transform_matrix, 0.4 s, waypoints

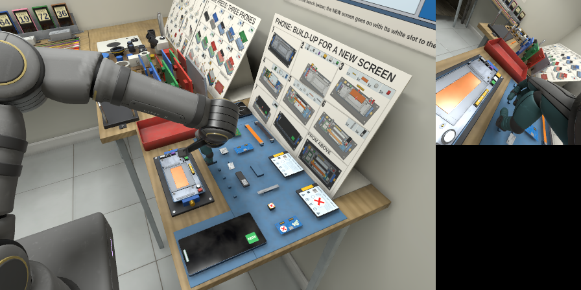R 438 239 37, 0 0 -100, 8 100 0, 11, tips 14 23 91, 15 56 92, 5 36 63. Base. Camera 302 -228 508, 26 70 -66, 92 -38 -5
matrix: -0.997 0.076 0.004 0.438 0.076 0.997 -0.004 0.239 -0.004 -0.004 -1.000 0.037; gripper: 0.011; thumb: 0.014 0.023 0.091; index: 0.015 0.056 0.092; middle: 0.005 0.036 0.063
base: 0.000 0.000 0.000

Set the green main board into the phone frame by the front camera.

matrix: -0.996 0.085 0.004 0.447 0.085 0.996 -0.006 0.245 -0.004 -0.005 -1.000 0.038; gripper: 0.019; thumb: 0.013 0.015 0.091; index: 0.014 0.064 0.092
